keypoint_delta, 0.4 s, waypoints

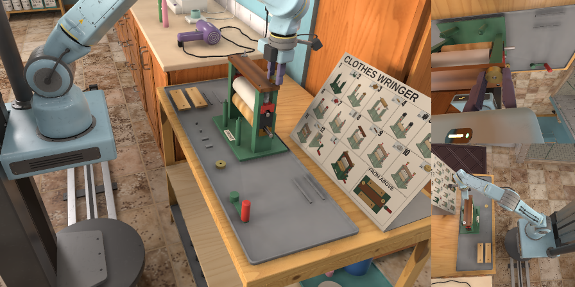R 164 394 835, 0 100 0, 45 0 -89, 27. Base. Camera 644, 0 58 81, 100 -1 0

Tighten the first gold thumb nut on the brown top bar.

R488500499537500492462500508 B500500500
